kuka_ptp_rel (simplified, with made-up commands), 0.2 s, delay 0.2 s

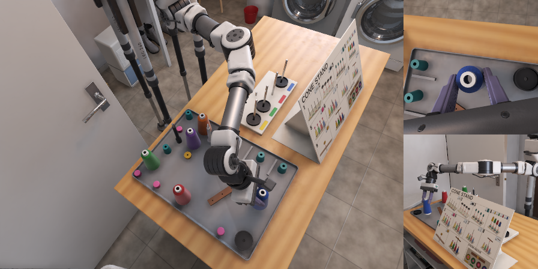R joints -5 99 100 60 108 87 -93, 929 -202 122, 40 31 -86, 62 -79 0, 40. Torso joints 687. Base. Camera 1020 -397 820, -45 23 -86, 60 79 -11

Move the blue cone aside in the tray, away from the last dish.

PTP_REL {A1 -2.09, A2 -0.61, A3 0.58, A4 3.10, A5 0.70, A6 -0.77, A7 -1.49}
GRIP(30.1)
